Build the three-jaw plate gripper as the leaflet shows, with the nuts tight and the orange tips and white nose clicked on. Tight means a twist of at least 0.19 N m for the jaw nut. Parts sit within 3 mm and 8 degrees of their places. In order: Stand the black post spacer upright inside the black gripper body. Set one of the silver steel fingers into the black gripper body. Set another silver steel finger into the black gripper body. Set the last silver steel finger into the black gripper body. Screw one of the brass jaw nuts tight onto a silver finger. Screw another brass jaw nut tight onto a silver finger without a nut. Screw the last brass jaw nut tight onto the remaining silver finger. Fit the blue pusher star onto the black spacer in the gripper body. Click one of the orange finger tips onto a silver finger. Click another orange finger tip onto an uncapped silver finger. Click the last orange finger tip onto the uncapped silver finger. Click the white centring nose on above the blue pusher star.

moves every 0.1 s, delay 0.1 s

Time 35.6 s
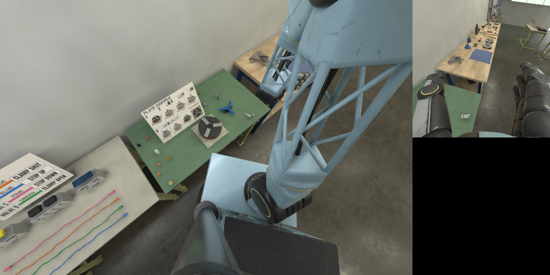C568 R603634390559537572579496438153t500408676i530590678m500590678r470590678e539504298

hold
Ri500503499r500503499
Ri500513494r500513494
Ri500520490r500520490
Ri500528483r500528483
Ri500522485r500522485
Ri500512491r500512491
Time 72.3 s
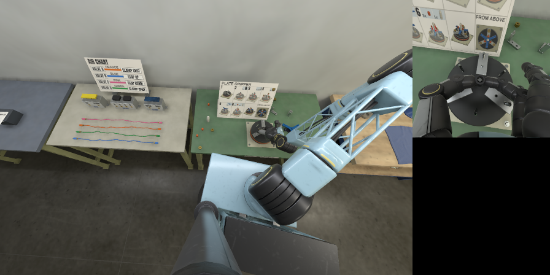C568 R611735362498572569600501502014t500478658i530594676m500515659r470595676e644575327

R500501500482506500500
R500501500483505500500
R500501500489503500500
hold
hold
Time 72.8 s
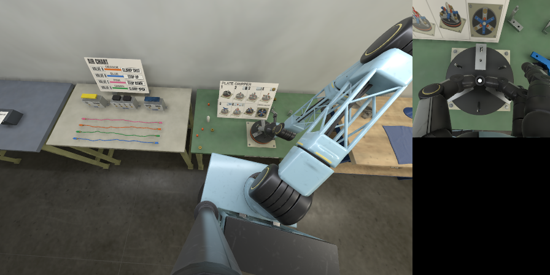C568 R611736362503588548600501492014t500478658i530594676m500515659r470595676e629562335

hold
R500502500
R500504500
R501506500
R500506500
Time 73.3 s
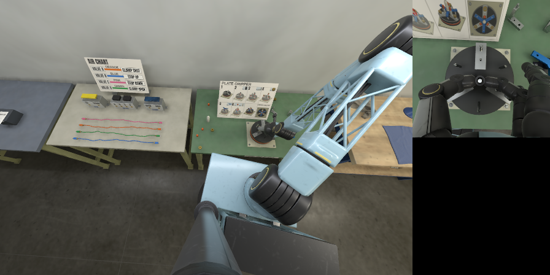C568 R611737362503588547600500492014t500478658i530594676m500515659r470595676e628562336

R500506500
R500506501
R500506501
R500506500
R500507500
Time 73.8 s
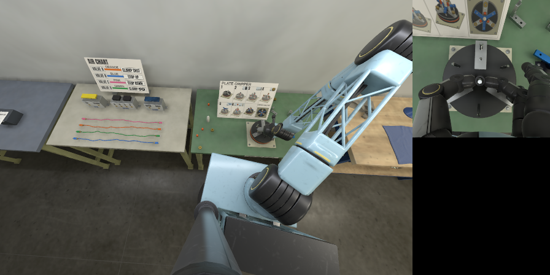C568 R611740362504588547600500492014t500478658i530594676m500515659r470596676e628566337

R500507500
hold
R500498500
hold
hold
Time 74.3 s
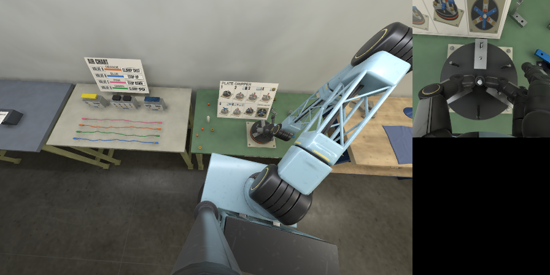C568 R611741362504588547600499493014t500478658i530594676m500515659r470599674e628567338

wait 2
Rm500489495
Rt500504498m500494498r500498501
Rt500500499m500499500r500500501
Rt500499500m500500499r500499500
Rm500501500r500499500
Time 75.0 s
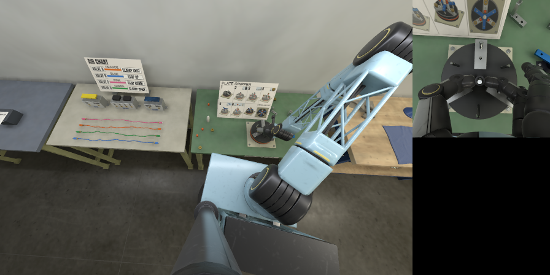C568 R611741362504588547600500493015t500477658i530594676m500515660r470599674e629567337

Rt500499500r500499500
Ri500502499m500502500r500501499
Rt500495500i500504498m500506499r500503499
Rt500493500i500517491m500510500r500508496
Ri500520489m500508500r500517489
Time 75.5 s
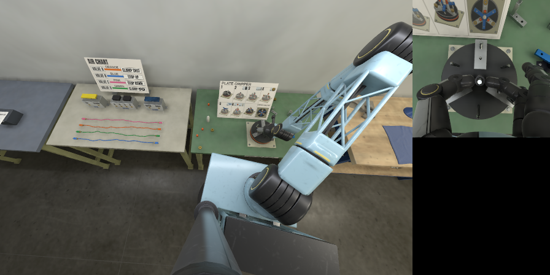C568 R611741362504588547600500492020t500475658i530596675m500518659r470600673e629567337

Rt500498500i500517490m500504501r500517489
Rt500502500i500513491r500514490
Ri500510492r500509493
Rt500502500i500508494r500506495
hold
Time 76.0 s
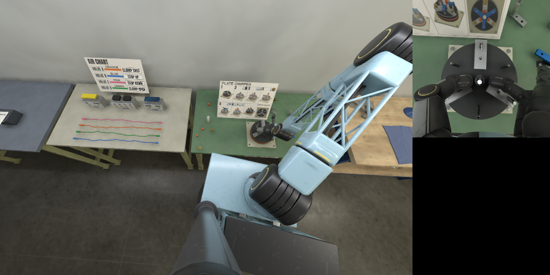C568 R611741362503588547600500492031t500471658i530620661m500526660r470620660e629567337

hold
R500489500i500501499r500501499
R502478500
R510469496
R518469492500499500500
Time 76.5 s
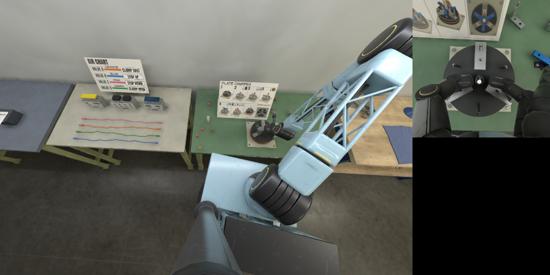C568 R611737362504588547600500492030t500472658i530624657m500525660r470624657e628562335

R524475490500498500500
R523483490500497500500
R517490493
R511494496500499500500
R506497498
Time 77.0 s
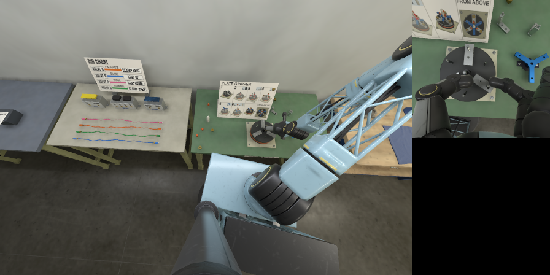C568 R621725358503588547600500495030t500472658i530625657m500525660r470624657e632550321

hold
hold
hold
Rt500498503m500503503
Rt500485512m500516512
Rt500463520m500540519
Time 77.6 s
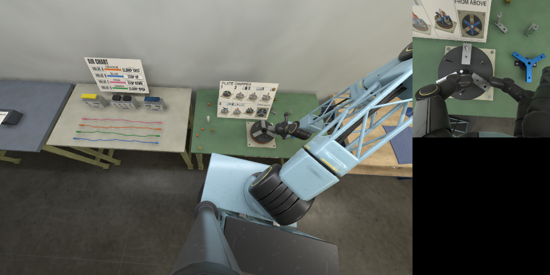C568 R623725357502588547600500495033t500471660i530625657m500527662r470624657e633549319

Rt500448516m500550515
Rt500450506m500543506
Rt500469499
Rt500484497m500514498
Rt500493498
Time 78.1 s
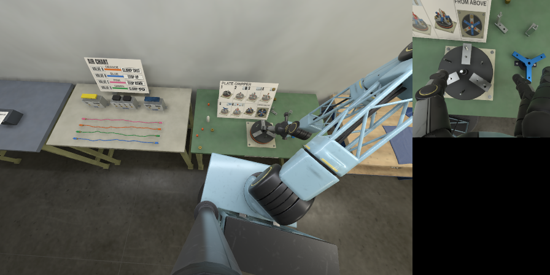C568 R623725357502588547600500495150t500412677i530625657m500584679r470624657e633549320

hold
R504499498499499501500t500502500m500496500
R512498495497498502500t500507500m500492500
R520498492496498504500t500510500m500489500e517495475
R525501490496498505500t500510499m500490499e524499468
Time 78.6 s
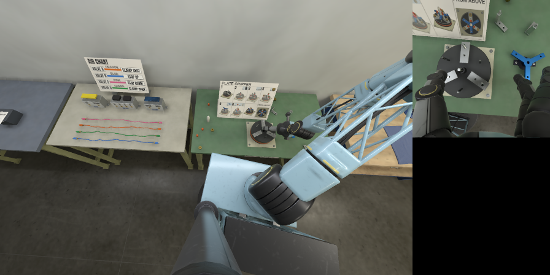C568 R626724356500589545600501497147t500413677i530625657m500583679r470624657e635548317

R527503489496497506500t500509499m500490499e531504460
R526503489496497505500t500508499m500490499e534507455
R524502490496497504500t500507500m500489500e534509453
R522502491497498504500t500507500m500489500e533512452
R523503491497498504500t500507500m500489501
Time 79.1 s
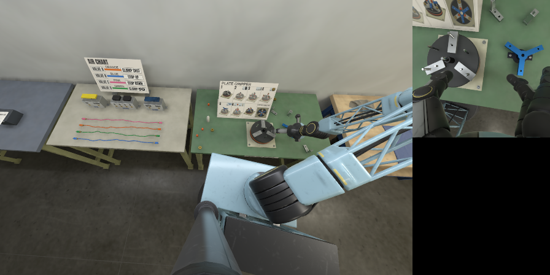C568 R638726350491592538600510501118t500425676i530625657m500567678r470624657e649550297

R524503490498498503500t500508499m500489500
R525503489499497502500t500508500m500489500
R525503489499497502500t500508500m500488500e528526443
R530504487499497502500t500509500m500488500e526529441
R535504485499497502500t500509500m500488500e522531441
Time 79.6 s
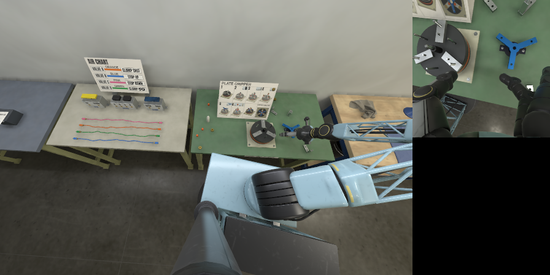C568 R650727345485593534599514505091t500436676i530625657m500550678r470624657e665560270

R537505484500496501500t500510500m500488500e518531444
R537505484501496500500t500510500m500489500e514529450
R537505484503496499500t500509500m500488500e510526456
R536506484503497498500t500510500m500489500e507524460
R536506484504497496500t500510500m500495500
